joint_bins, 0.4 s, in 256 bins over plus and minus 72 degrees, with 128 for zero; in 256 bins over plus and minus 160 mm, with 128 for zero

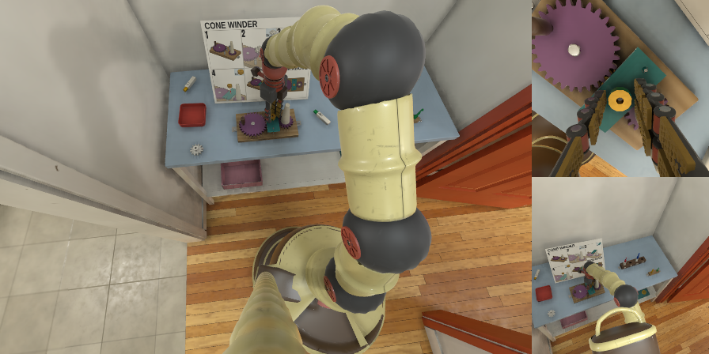R joints -30 22 21 88 0 49 144, 561 307 76, 0 0 -100, 91 -42 0, 35. Torso joints 42. Camera 31 208 787, 35 8 -93, 23 -97 0

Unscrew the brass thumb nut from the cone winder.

128 128 128 128 128 128 128 0 128
